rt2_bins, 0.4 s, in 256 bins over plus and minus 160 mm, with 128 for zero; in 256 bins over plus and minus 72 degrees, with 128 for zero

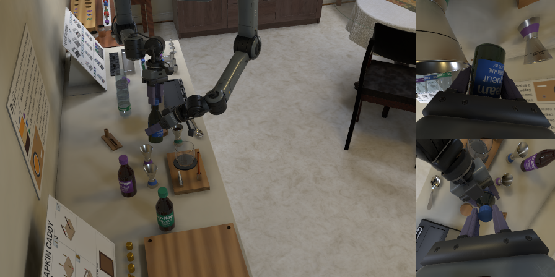R 314 -55 205, 32 1 -95, 86 -42 29, 31. L 351 -67 94, 14 -84 -53, 95 -4 32, 61. Base. Camera 1776 506 1251, -76 -18 -62, -22 98 -3

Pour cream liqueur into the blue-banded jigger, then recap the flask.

0 127 128 132 125 128 135 201 128 128 128 128 128 128 147 128 128 128
